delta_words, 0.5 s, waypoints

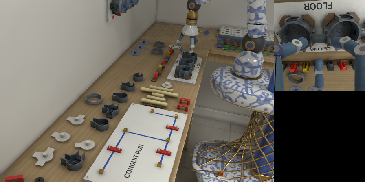R 312 565 1513, 0 100 0, -77 0 -64, 49, tips 0 -33 146, 29 17 146, -27 16 146. Base. Camera 655, 2 49 87, 100 -5 0

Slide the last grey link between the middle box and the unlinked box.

R right 2 up 2 ccw 2 close 25t500513500i489494500m509495501 B500500500
